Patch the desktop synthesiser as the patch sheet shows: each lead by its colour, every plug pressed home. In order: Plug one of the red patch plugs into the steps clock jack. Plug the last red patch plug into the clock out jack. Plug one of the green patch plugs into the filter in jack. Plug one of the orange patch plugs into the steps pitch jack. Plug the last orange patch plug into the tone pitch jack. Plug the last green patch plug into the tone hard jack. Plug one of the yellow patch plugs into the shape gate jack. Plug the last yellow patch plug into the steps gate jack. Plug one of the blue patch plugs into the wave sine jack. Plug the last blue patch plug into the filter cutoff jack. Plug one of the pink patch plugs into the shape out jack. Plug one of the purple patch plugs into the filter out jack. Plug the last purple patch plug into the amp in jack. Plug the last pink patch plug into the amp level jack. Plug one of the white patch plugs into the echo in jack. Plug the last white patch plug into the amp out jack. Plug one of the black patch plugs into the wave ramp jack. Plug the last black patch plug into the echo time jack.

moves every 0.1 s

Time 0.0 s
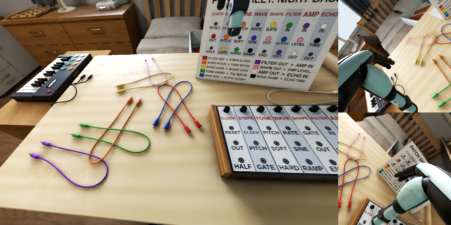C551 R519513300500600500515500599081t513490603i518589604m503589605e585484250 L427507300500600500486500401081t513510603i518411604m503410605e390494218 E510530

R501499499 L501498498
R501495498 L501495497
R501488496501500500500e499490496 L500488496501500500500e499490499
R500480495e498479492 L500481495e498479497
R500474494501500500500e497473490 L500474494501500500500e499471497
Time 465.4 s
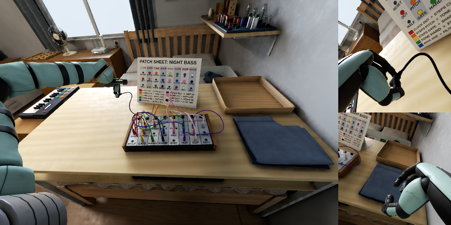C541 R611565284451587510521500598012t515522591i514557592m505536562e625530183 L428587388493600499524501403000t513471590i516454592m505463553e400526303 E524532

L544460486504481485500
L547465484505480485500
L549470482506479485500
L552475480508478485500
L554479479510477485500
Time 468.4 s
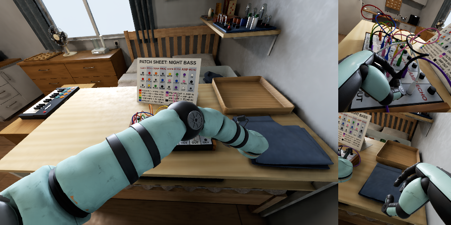C541 R611565284451586510521500598012t515522591i514557592m505536562e624530183 L533612350489547588599501513001t515471590i516454592m505462552e504551301 E524532

L497499499
hold
L498498500
hold
hold
hold
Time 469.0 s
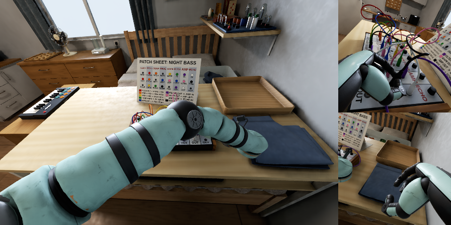C541 R611565284451586510521500598012t515522591i514557592m505536562e624530183 L533612350489547588599501513001t516472590i516454592m505462552e504551301 E524532

L499500500501500501500
L500502501502500502500
L500502501503500502500
L500503501504500502500e503516495
L500502501503500502500
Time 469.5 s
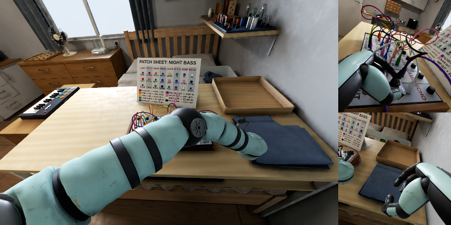C541 R611565284451586510521500598012t515522591i514557592m505536562e624530183 L533613351487542590599503513001t516472590i516454592m505462552e505556299 E524532

L500501501502500502500
hold
hold
hold
L497500501
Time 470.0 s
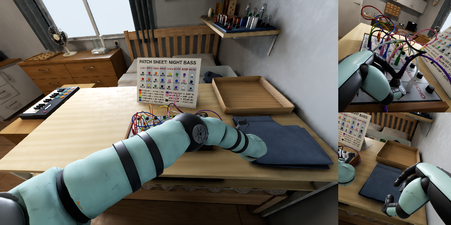C541 R611565284451586511521500598012t515522591i514557592m505536562e624530183 L533614351486541590599505513001t516472590i516454592m505462552e506558298 E524532

L495501502e496507504
L495501502e495507505
L496502501e497506502
L497501500e498506501
L497500500e498505501
